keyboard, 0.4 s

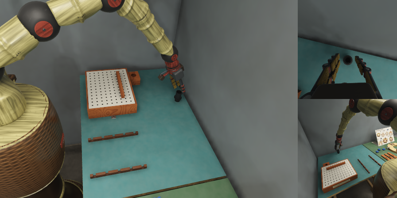R 238 783 950, 36 91 21, 50 0 -86, 56. Base. Camera 1743, 5 68 73, 100 -8 0

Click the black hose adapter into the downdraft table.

> f32 x14
